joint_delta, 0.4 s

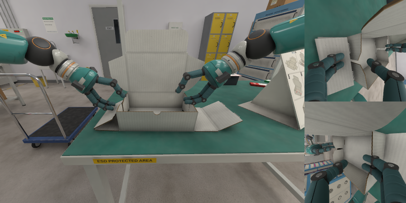R joints 83 62 -83 83 -40 43 -84, 554 -111 95, 9 75 -66, 10 -66 -74, 34, tips 0 -27 145, 12 26 147, -12 23 146. L joints 69 60 -63 84 -63 46 -78, 563 132 71, 18 -71 -69, -19 -71 68, 55, tips 0 37 146, 12 -34 147, -12 -35 147. Torso joints 462. Base. Head 0 26. Camera 196 0 241, 90 0 -43, 0 -100 0

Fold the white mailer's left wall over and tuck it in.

R482487507477511511479522t500500500i500535500m500509502 L653496345620194460863498t500499500i500499500m500502500 T499 B500500500
